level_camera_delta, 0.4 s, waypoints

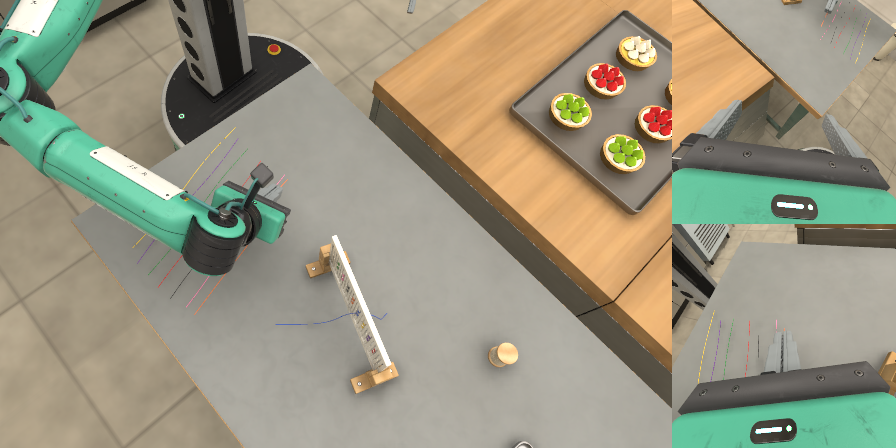R -53 767 377, 32 65 69, 90 1 -43, 1. L 134 693 756, -17 65 -74, -98 -4 19, 110. Camera 828, 6 92 39, 100 -7 0

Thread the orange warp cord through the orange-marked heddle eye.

R500487498500500500504 L500500500500500500500
